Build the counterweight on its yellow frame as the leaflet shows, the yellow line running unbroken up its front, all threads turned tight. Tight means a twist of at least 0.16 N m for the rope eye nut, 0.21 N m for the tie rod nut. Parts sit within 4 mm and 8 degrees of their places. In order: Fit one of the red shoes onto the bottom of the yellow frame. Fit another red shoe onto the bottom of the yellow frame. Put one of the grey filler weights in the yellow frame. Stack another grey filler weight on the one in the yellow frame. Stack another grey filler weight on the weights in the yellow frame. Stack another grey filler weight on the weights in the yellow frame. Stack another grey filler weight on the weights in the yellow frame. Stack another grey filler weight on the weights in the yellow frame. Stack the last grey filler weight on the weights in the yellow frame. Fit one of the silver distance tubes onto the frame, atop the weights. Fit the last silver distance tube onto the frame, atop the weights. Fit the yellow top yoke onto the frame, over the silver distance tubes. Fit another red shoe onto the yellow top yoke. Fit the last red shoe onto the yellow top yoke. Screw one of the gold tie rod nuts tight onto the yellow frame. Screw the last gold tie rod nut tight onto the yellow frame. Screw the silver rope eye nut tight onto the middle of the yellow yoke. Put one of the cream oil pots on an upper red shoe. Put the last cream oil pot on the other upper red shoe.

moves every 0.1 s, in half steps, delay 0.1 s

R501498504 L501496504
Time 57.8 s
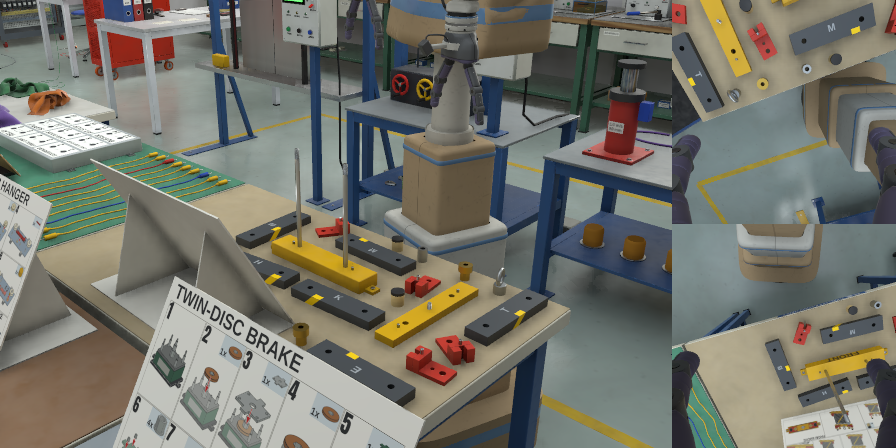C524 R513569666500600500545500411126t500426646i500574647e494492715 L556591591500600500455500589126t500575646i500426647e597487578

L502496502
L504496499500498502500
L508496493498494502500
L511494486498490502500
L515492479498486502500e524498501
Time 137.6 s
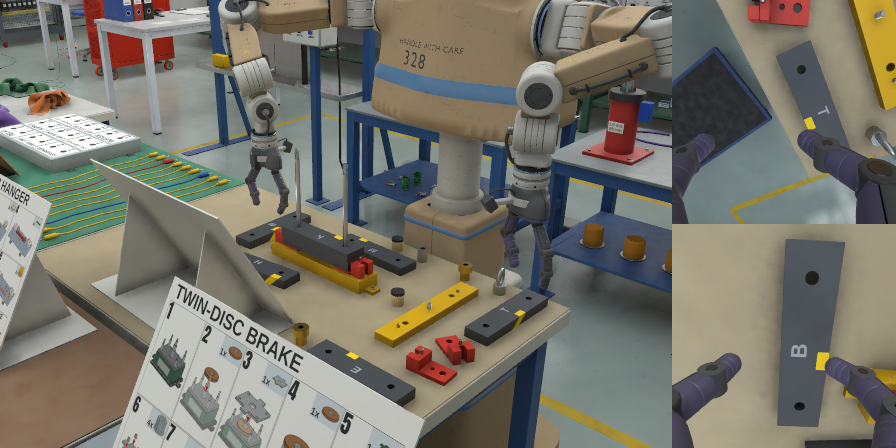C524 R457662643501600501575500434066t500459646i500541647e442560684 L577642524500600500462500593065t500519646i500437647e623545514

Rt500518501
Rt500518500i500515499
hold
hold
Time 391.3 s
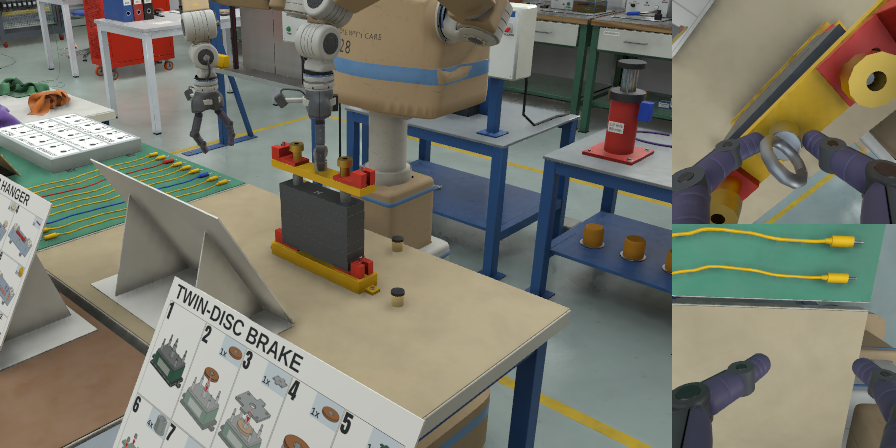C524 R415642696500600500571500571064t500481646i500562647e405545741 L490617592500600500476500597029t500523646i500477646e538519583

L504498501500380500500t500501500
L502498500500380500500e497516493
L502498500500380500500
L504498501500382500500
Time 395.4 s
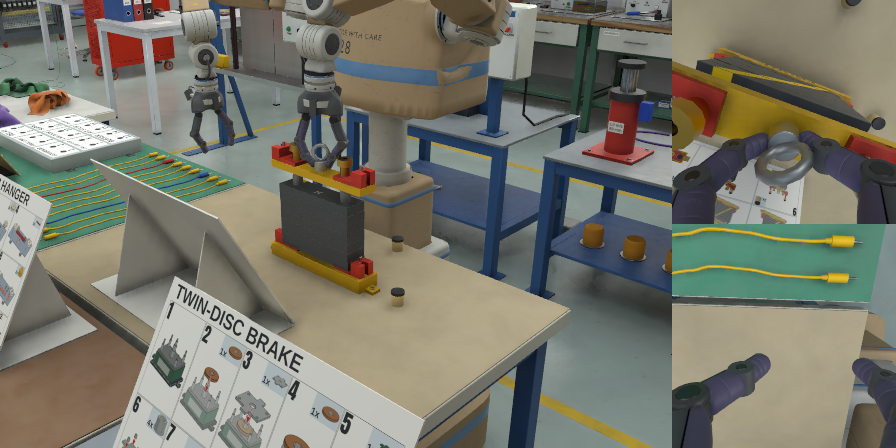C524 R415642696500600500571500571064t500481646i500562647e405545741 L490617592500600500583500444018t500517645i500483645e539523581

L504496501500620500500
L504496501500618500500e494480517
L504496501500620500500
L504496499498620500500e496494507
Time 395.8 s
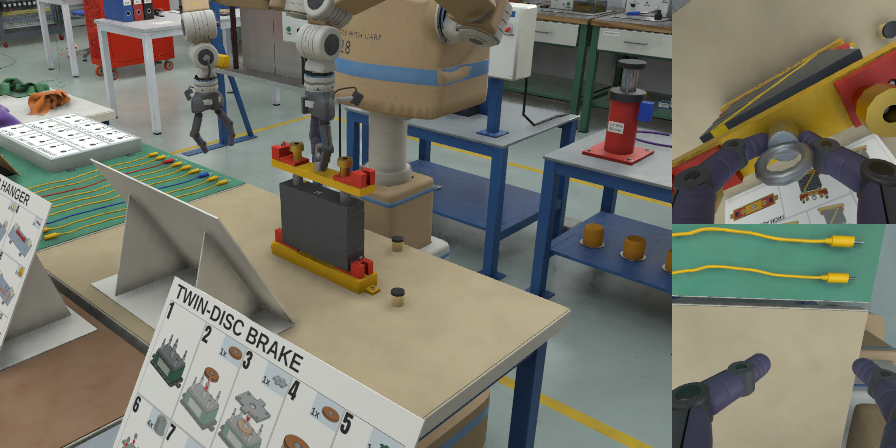C524 R415642696500600500571500571064t500481646i500562647e405545741 L490617592500600500511500401018t500517645i500483645e538519584

L504496499500622500500
L504496499500620500500e498502500
L504496501500618502500
L504496501500620502500e498502500
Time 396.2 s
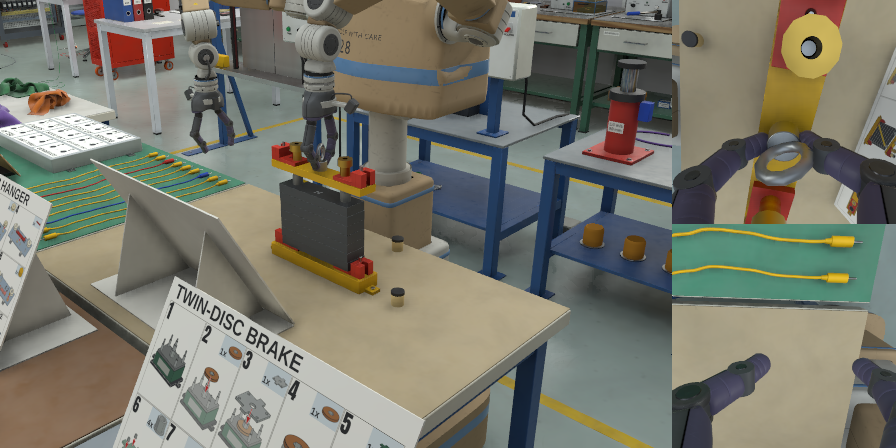C524 R415642696500600500571500571064t500481646i500562647e405545741 L490617592500600501431500428018t500517645i500483645e538519584

L504496499498620500500
L504496499498620500500e496504499
L504496501500618502500
L504496499500622502500e500504498
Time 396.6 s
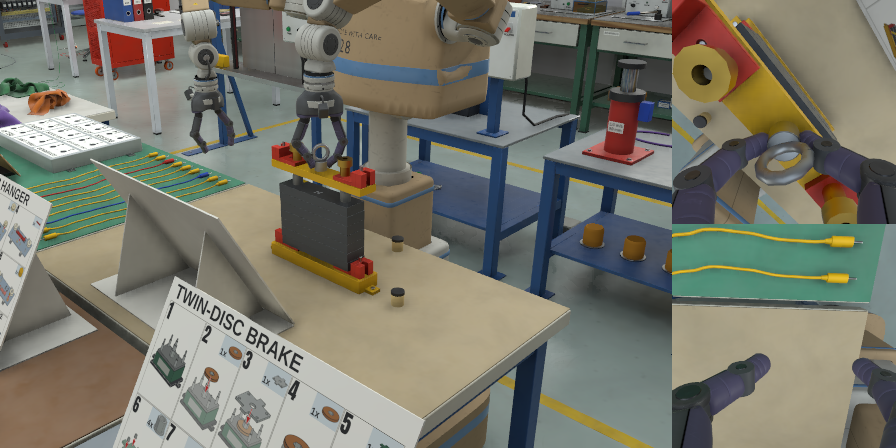C524 R415642696500600500571500571064t500481646i500562647e405545741 L490618592500600500400500507018t500518645i500483645e538518584

L504496499500618500500
L502496500500620500500e496504499
L502496500500620500500e499506496
L504496501500620502500
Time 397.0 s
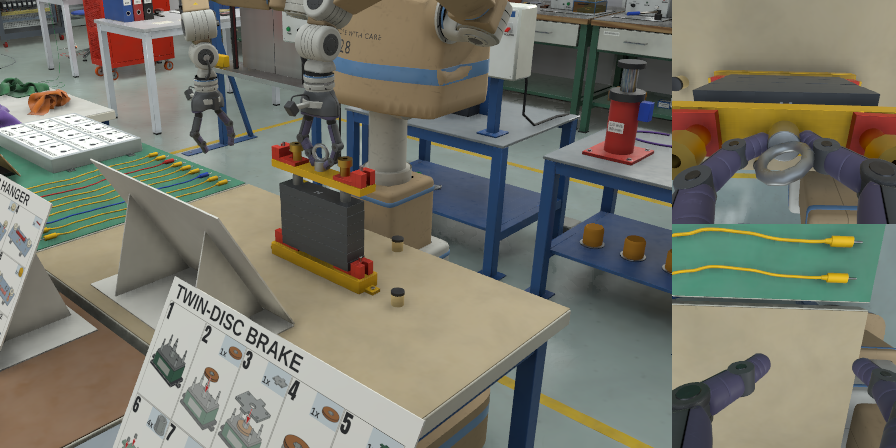C524 R415642696500600500571500571064t500481646i500562647e405545741 L490618592500600500441500581018t500518645i500483645e538519584

L504496501500620502500
L502496500500618500500
L502496500500618500500
L504496501500612500500
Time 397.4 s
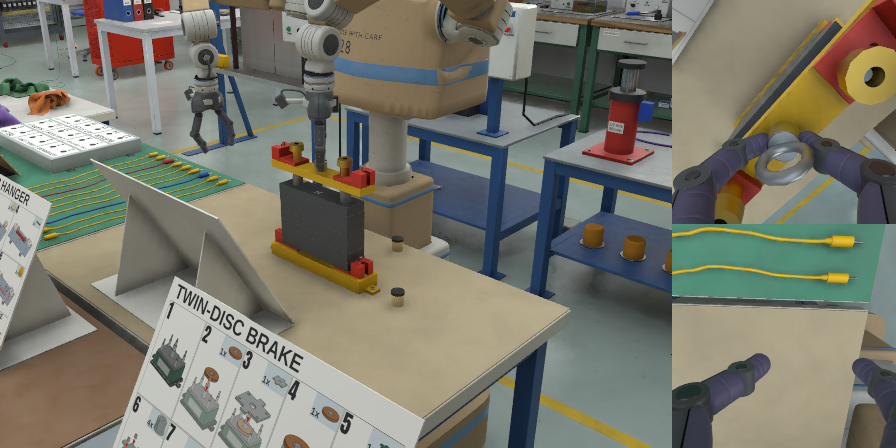C524 R415642696500600500571500571064t500481646i500562647e405545741 L490618592500600500523500597018t500518645i500483645e537516586

L504496501500570500500
L504496501502526500500
hold
L504496501500500500500
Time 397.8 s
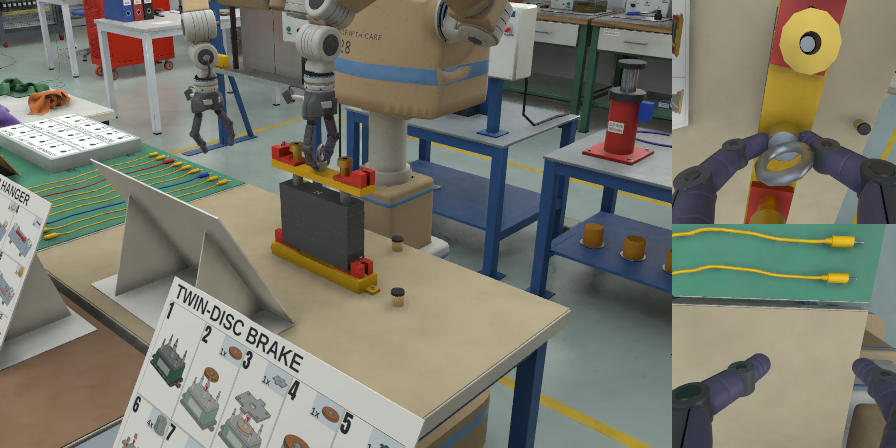C524 R415642696500600500571500571064t500481646i500562647e405545741 L490618592500600500553500585018t500517645i500483645e537515587

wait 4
L504494501
hold
hold
Lt500486495i500521491
L504494501500502500500t500501500i500501500
Lt500502500i500498500
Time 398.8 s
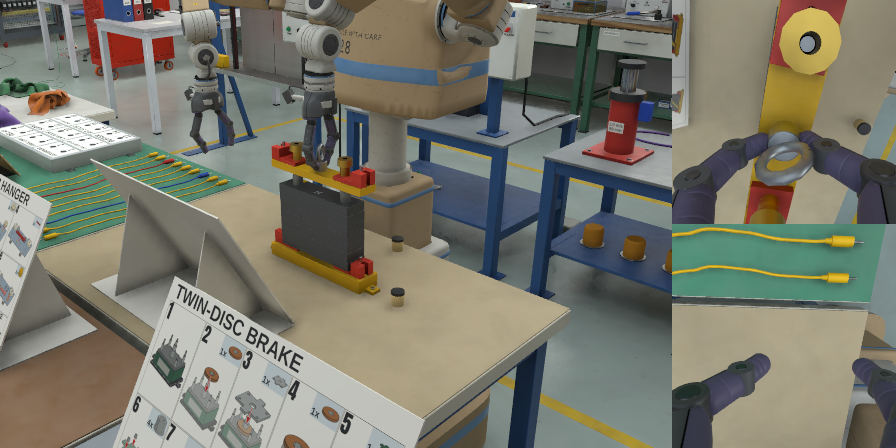C524 R415642696500600500571500571064t500481646i500562647e405545741 L490617592500600500552500585019t500518645i500483645e537515588

L504494501500498500500t500503500i500498500
L504496501502474500500
L502498500502442500500
L502498500500412500500t500499499
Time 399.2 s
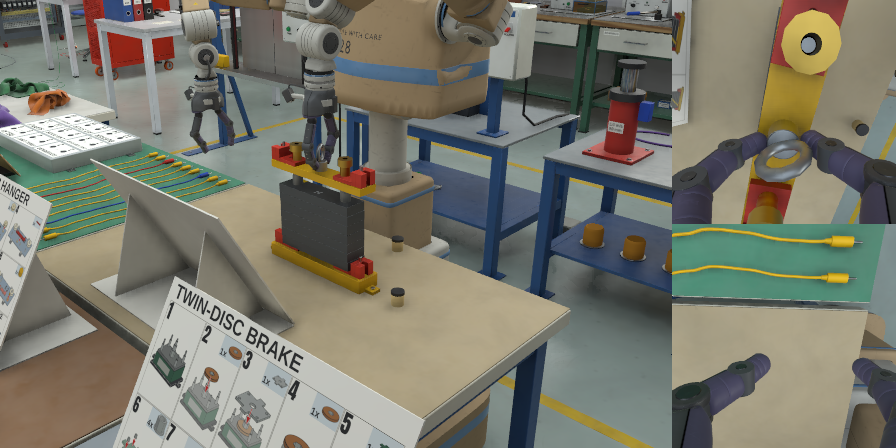C524 R415642696500600500571500571064t500481646i500562647e405545741 L490617592500600500542500591025t500521645i500479646e538515587

L504498501500392500500i500501499
L504498499500386500500t500499500
L504500499500380500500
L504498501500382500500
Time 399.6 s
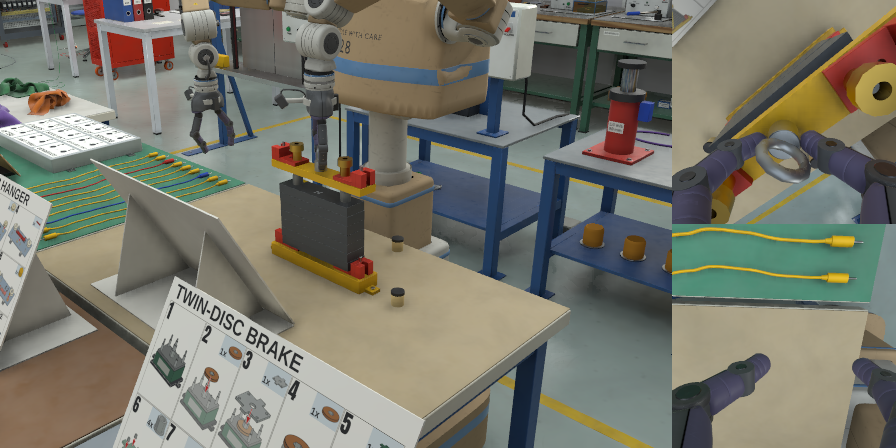C524 R415642696500600500571500571064t500481646i500562647e405545741 L490617592500600500465500594024t500521645i500480645e538520583

L504498501500382500500
L504498501500382500500
L504498501500380500500
L504498501500380500500e495516495
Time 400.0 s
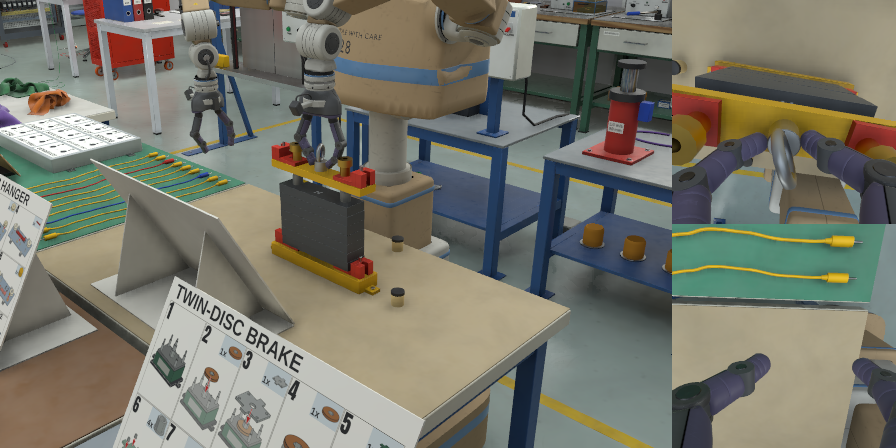C524 R415642696500600500571500571064t500481646i500562647e405545741 L490617592500600500406500534024t500521645i500480645e539524580

L504498501500382500500
L504498501500380500500
L504498499500380500500t500499499
L504498501500382500500e496506499
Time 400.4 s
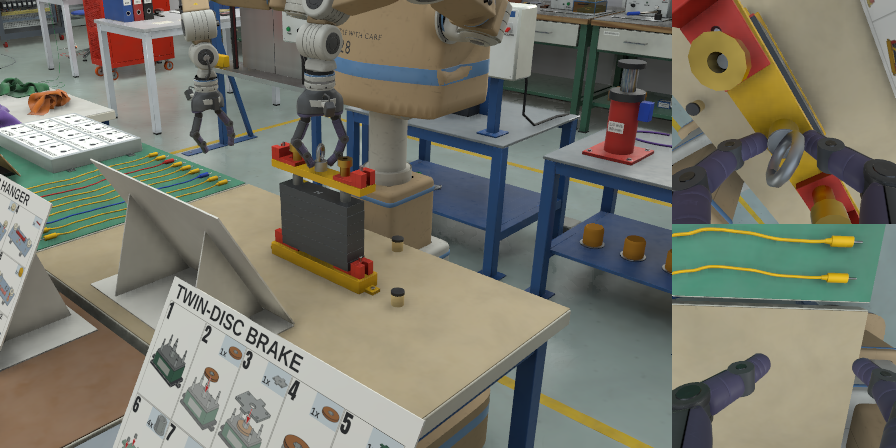C524 R415642696500600500571500571064t500481646i500562647e405545741 L490617592499600500413500451024t500521645i500480645e539528578

L504498501500380500500
L503498503500380500500e495500503
L504498501502382500500e497498503
L504498501502382500500
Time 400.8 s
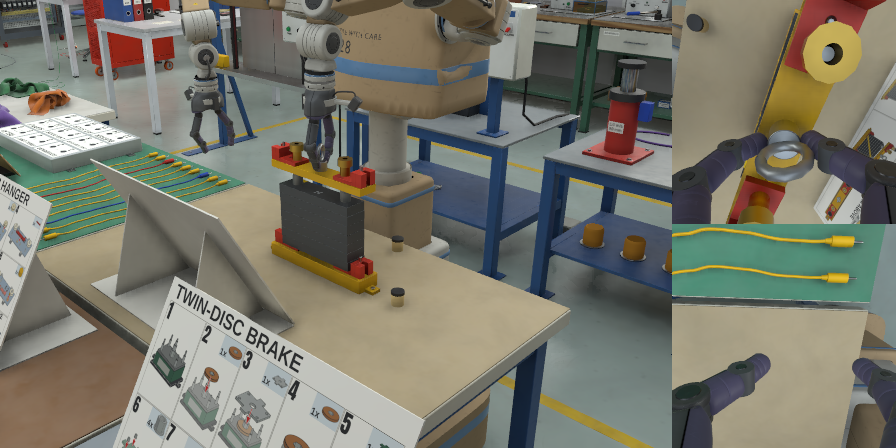C524 R415642696500600500571500571064t500481646i500562647e405545741 L490617592500600500483500402024t500521644i500480645e539527578

L504498501500382500500e496502501
L502498500500380500500
L502496500500382500500e497498503
L504498501502380500500e500498502
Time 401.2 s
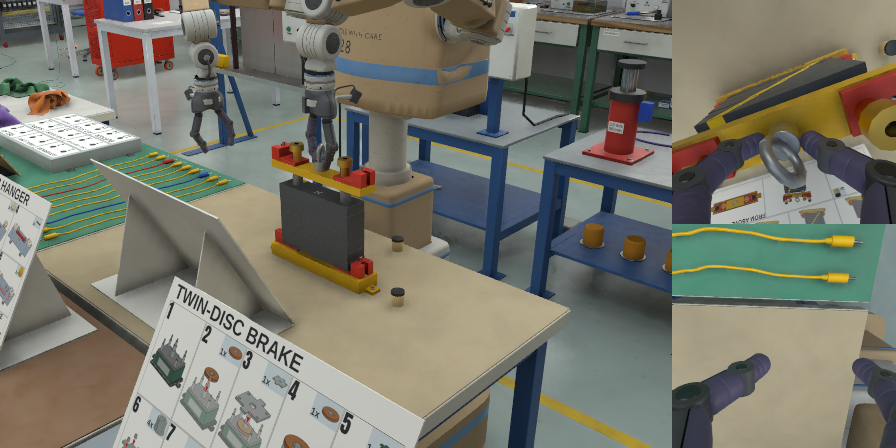C524 R415642696500600500571500571064t500481646i500562647e405545741 L490617592500600500563500423024t500521644i500480645e539528578

L504498501500382500500t500499500e498500502
L504498501500380500500e498500502
L502498500500380500500
L502498500500380500500e499512496
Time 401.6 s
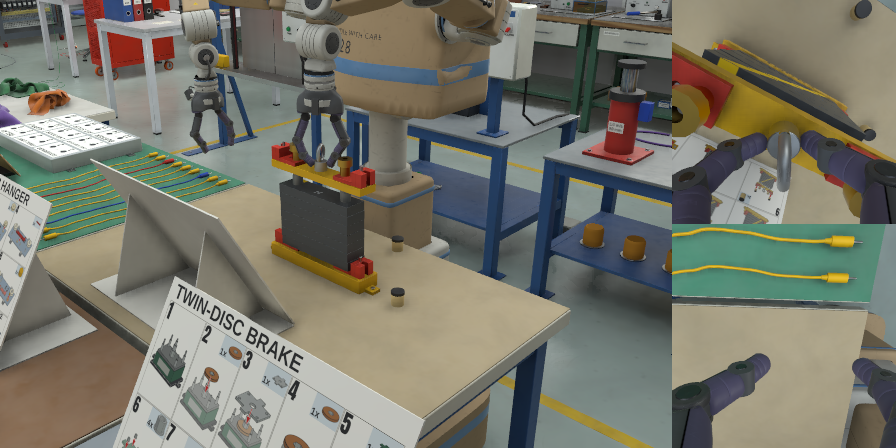C524 R415642696500600500571500571064t500481646i500562647e405545741 L490617592500600500600500498024t500520644i500480645e538528578

L504498499500390502500e500502498
L504498499500430502500
L504496501
Li500501500
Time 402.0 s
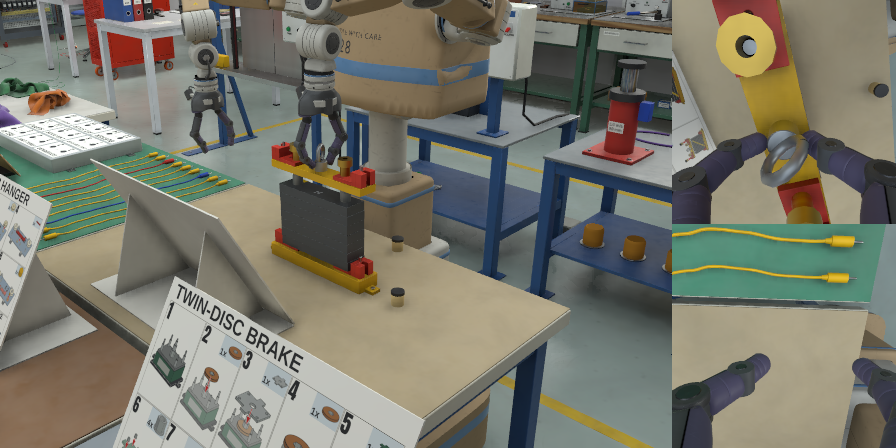C524 R415642696500600500571500571064t500481646i500562647e405545741 L490617592500600500581500558024t500520645i500480645e539528578

L504498501500500500500
hold
Lt500498500i500505499
Lt500487496i500521492
L502498500500498500500t500478490i500534483
Lt500475488i500538479
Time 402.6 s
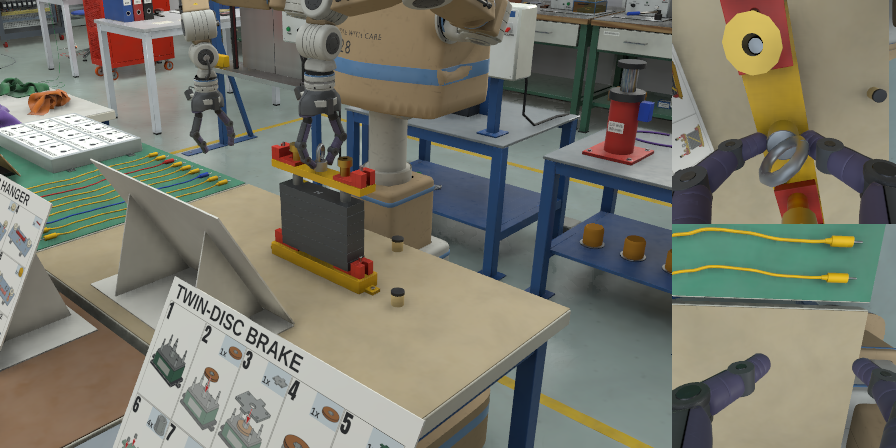C524 R415642696500600500571500571064t500481646i500562647e405545741 L490617592500600500581500559020t500518644i500482645e539529578

L504496501500498500500t500474487i500538478
Li500537479
L504496501500506500500t500474487
L504496501500530500500e499490506
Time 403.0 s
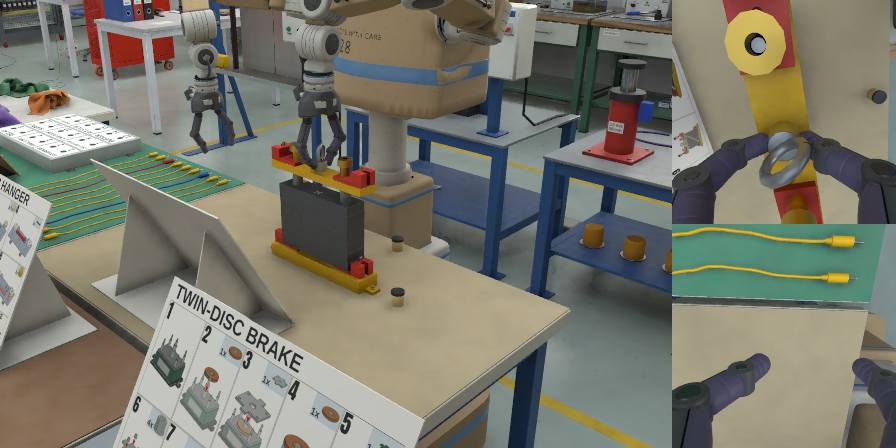C524 R415642696500600500571500571064t500481646i500562647e405545741 L490617592500600500580500559018t500518644i500483645e538529578

L504496501500560500500
L504496501500588500500
L504496501500606500500
L504496501500614500500e497480512
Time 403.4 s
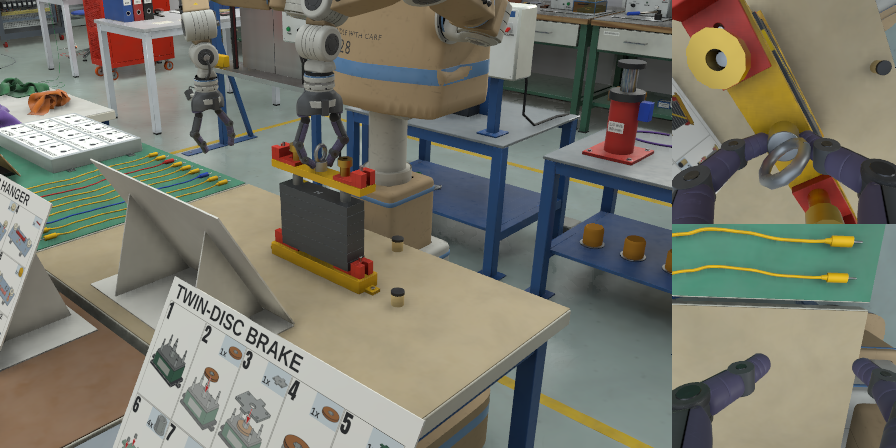C524 R415642696500600500571500571064t500481646i500562647e405545741 L490618592500600500599500515018t500518644i500483645e538526579

L504496501500616500500
L504496501500620500500
L504494501500616500500e495482513
L504496501500616500500
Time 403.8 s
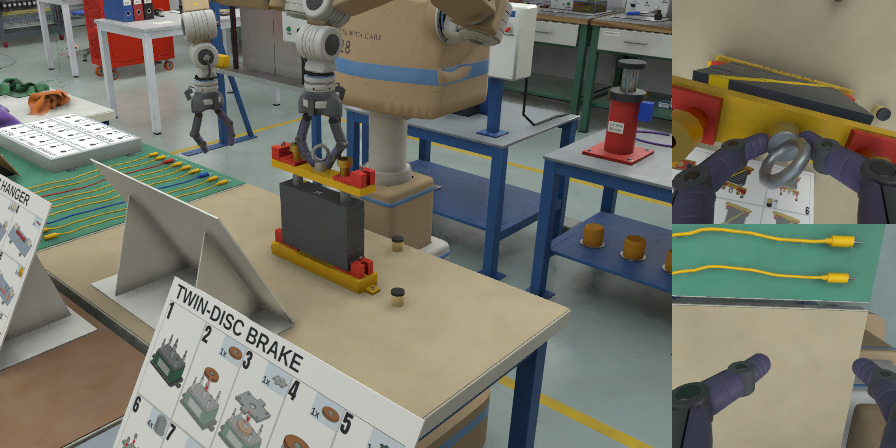C524 R415642696500600500571500571064t500481646i500562647e405545741 L490618592500600500576500435018t500518644i500483645e538522581

L502496500500614500500
L502494500500616500500
L504496501500618500500
L504496501500616500500e497498505
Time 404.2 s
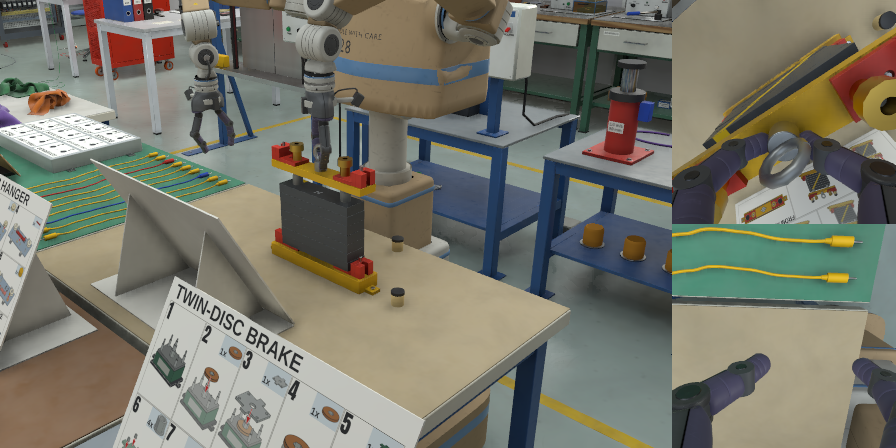C524 R416642696500600500571500571064t500481646i500562647e405545741 L490618592500600500503500400018t500518644i500483645e538519584

L504494501500618502500e498502502
L502496500500614502500
L504496501498618502500e496502501
L504494501498616500500
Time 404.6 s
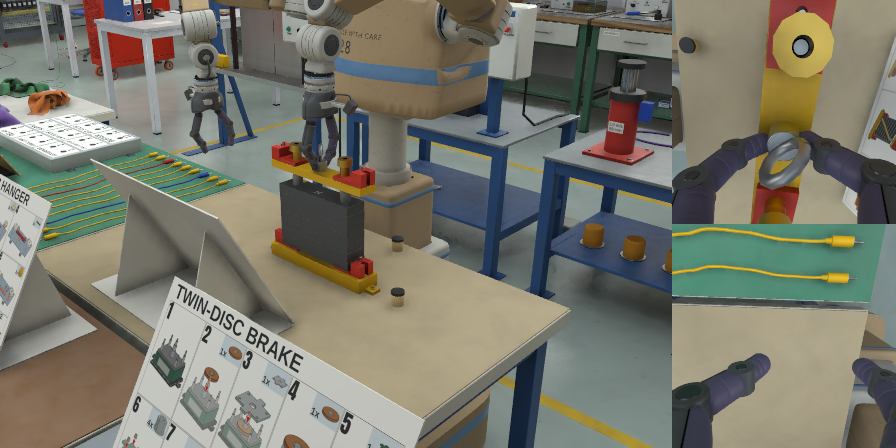C524 R416642696500600500571500571064t500481646i500562647e405545741 L490618592500600500426500432018t500518644i500483645e538519584

L504496501500614500500e498504500
L504496501500616500500
L504496501500618502500e498504498
L504496501500618502500
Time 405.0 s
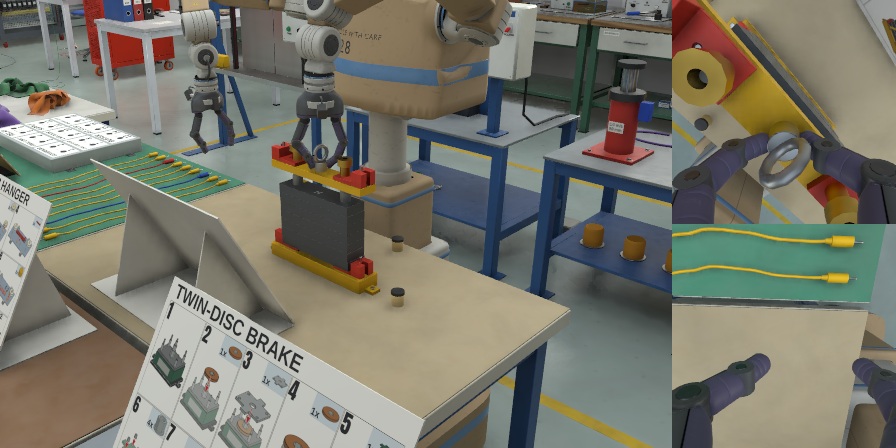C524 R415642696500600500571500571064t500481646i500562647e405545741 L490618592500600500400500510018t500518644i500483645e538519584

L504496501500618500500e498504498
L504496501500618500500
L504496501500618500500e498506498
L504494501500618502500
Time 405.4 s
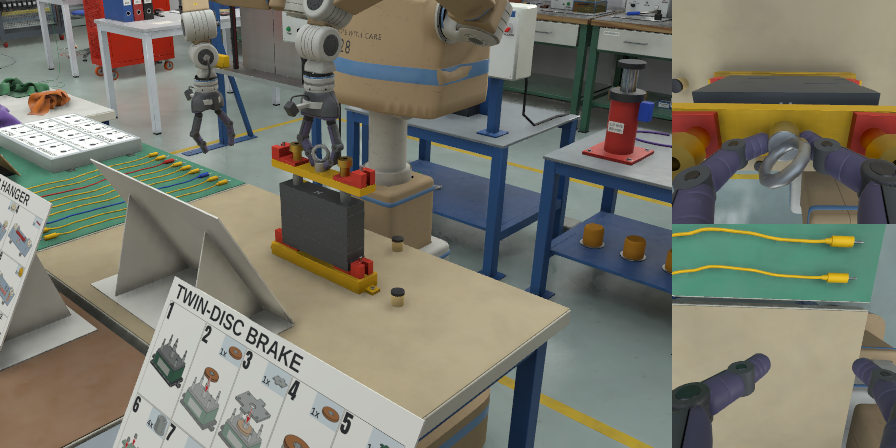C524 R415642696500600500571500571064t500481646i500562647e405545741 L490618592500600500442500581018t500518644i500483645e538519584

L504496501500616500500e500504498
L504496501500618500500
L504496501500608500500
L504496501500570500500
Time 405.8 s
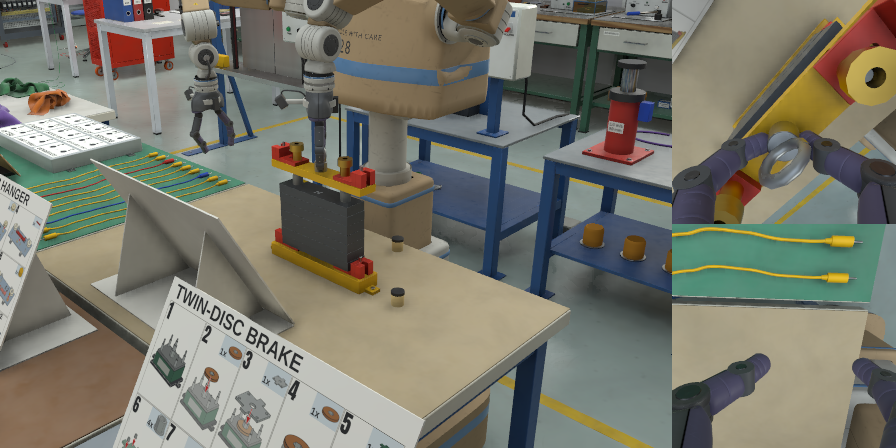C524 R415642696500600500571500571064t500481646i500562647e405545741 L490618592500600500522500598018t500518644i500483645e538518585

hold
hold
L504494501502500500500
hold
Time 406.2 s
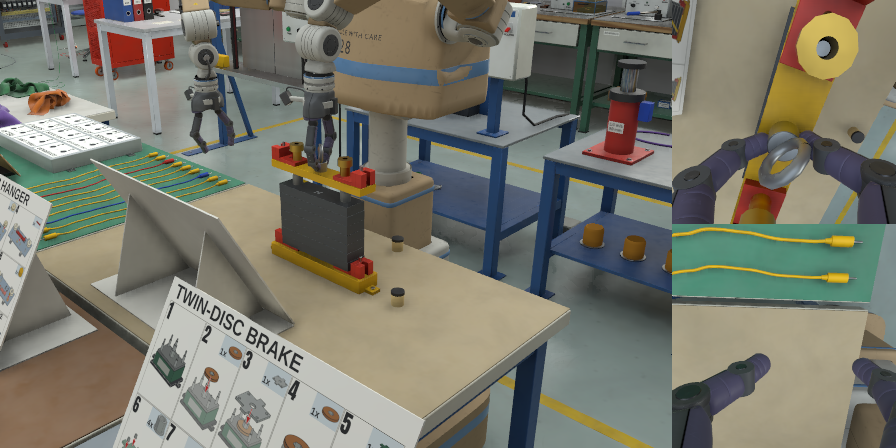C524 R415642696500600500571500571064t500481646i500562647e405545741 L490618592500600500542500591018t500518644i500483645e537517585

hold
hold
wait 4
L504494501500502500500t500486495i500520492
Lt500499500i500501500
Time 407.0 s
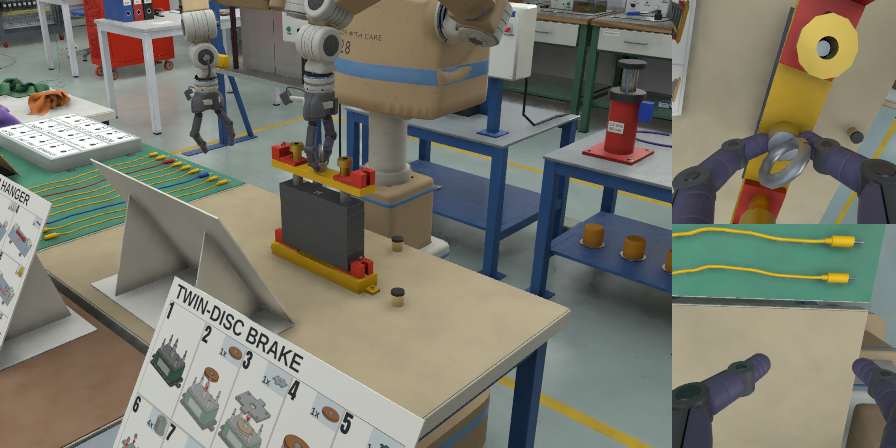C524 R415642696500600500571500571064t500481646i500562647e405545741 L490618592500600500542500591018t500518644i500483645e538517585

L504494501500502500500t500502500i500498500
L504496501500494500500t500502500
L504496501500454500500t500501499
L504498499500410500500
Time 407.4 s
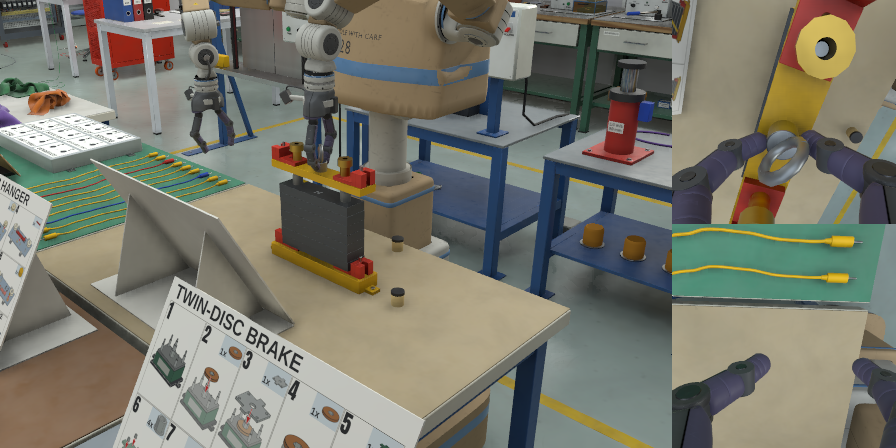C524 R415642696500600500571500571064t500481646i500562647e405545741 L490617592500600500531500595024t500521645i500480646e538518585

L502498498500386500500
L502498500500380500500
L504498501500382500500
L504498501500380500500
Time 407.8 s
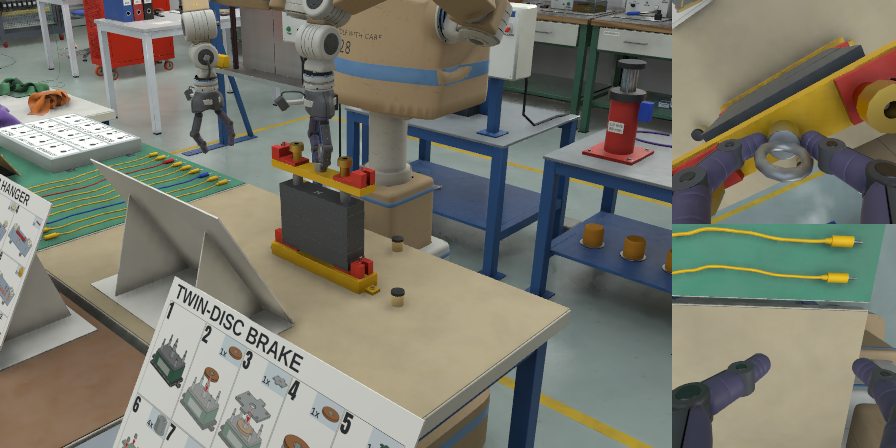C524 R415642696500600500571500571064t500481646i500562647e405545741 L490617592500600500449500586025t500521644i500480645e538522581

L504498501500380500500e498516491
L504498501500380500500
L504498501498380500500
L504498501500382500500
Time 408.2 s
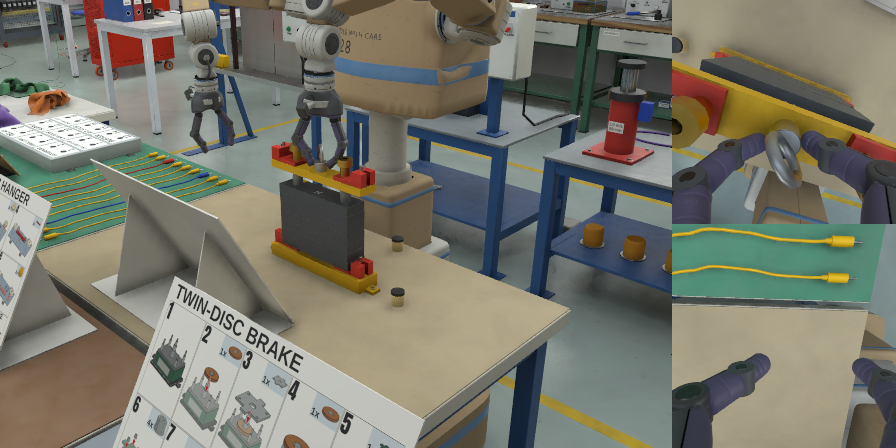C524 R415642696500600500571500571064t500481646i500562647e405545741 L490617592500600500401500516025t500521644i500480645e539526579

L502498498500382500500
L504498499500380500500e498508498
L504498501500382500500e497498503
L503498503500382500500
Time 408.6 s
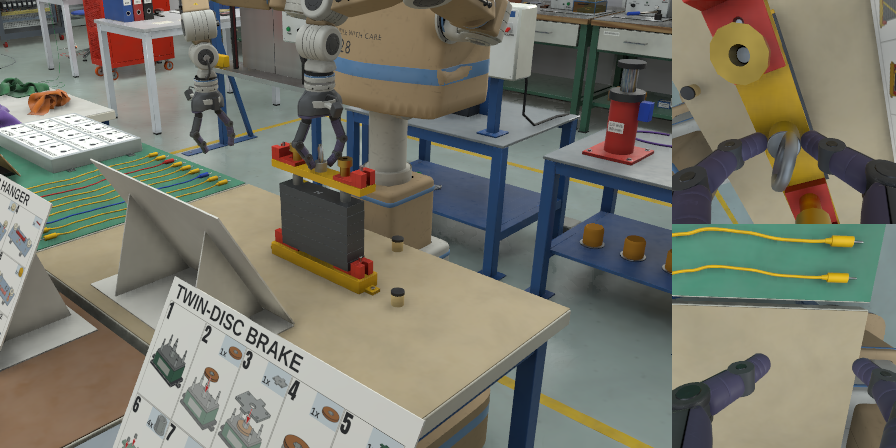C524 R416642696500600500571500571064t500481646i500562647e405545741 L490617592500600500423500436024t500521644i500480645e539528578

L502498502500380500500e495500503
L502498500500382500500
L504498501500382500500t500499500e497496503
L504498501500380500500
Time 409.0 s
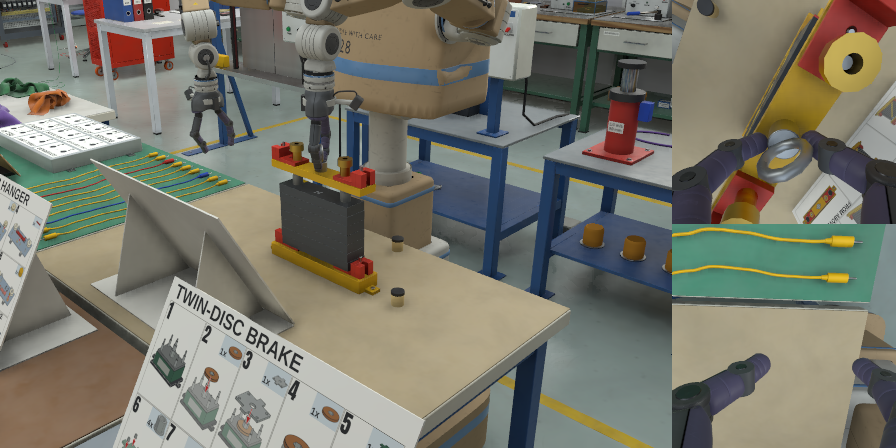C524 R415642696500600500571500571064t500481646i500562647e405545741 L490617592500600500499500400024t500521644i500480645e539528578

L504496501500378500500e498498502
L504498501500378500500e498500502
L504498501500382500500e498500502
L504498501500384500500e500498502
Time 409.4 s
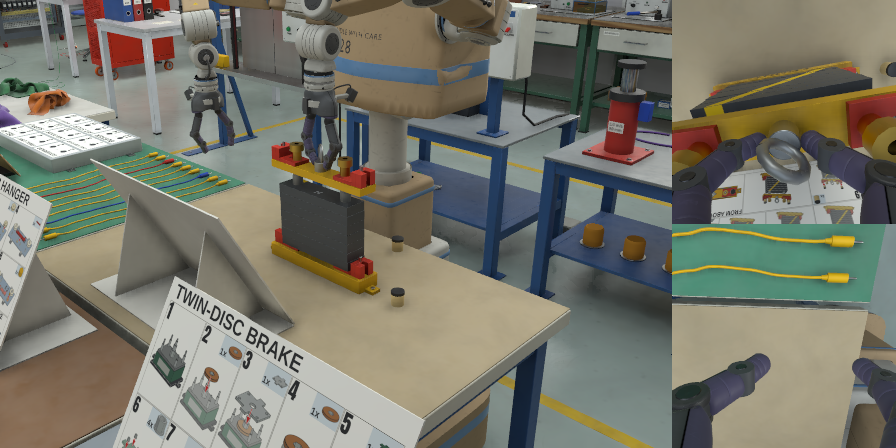C524 R415642696500600500571500571064t500481646i500562647e405545741 L490617592500600500576500436024t500521644i500480645e538528578

L502494498500400502500
L504490499500422502500
L504480501502454500500e502494500
L504474501e502480509
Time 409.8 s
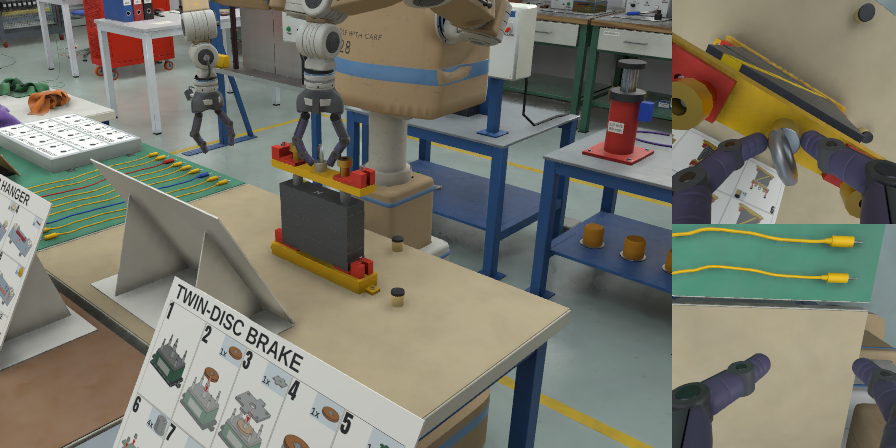C524 R415642696500600500571500571064t500481646i500562647e405545741 L490616592500600500599500487024t500521644i500480645e539527578

L504472501500498500500e501474513
L504476501t500501501i500498501e502480511
Lt500503501i500497501e499488506
Lt500503501i500497501
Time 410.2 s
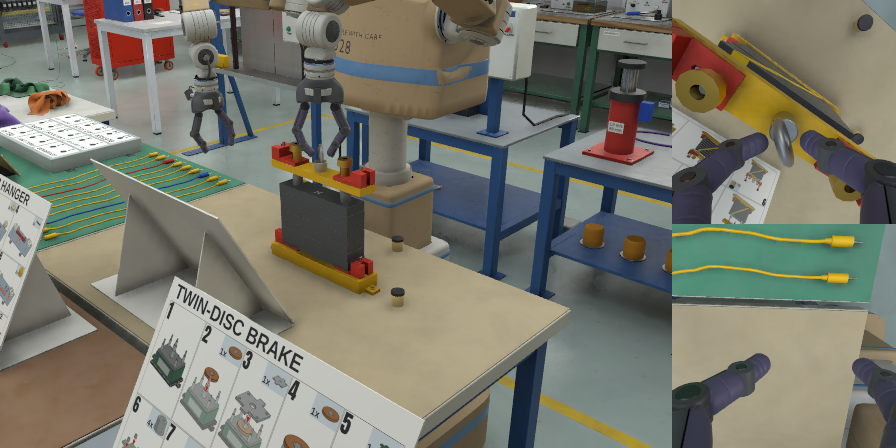C524 R416642696500600500571500571064t500481646i500562647e405545741 L490611592500600500599500488026t500521645i500479646e540523580

hold
L504498501
Li500499500
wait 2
L504500499
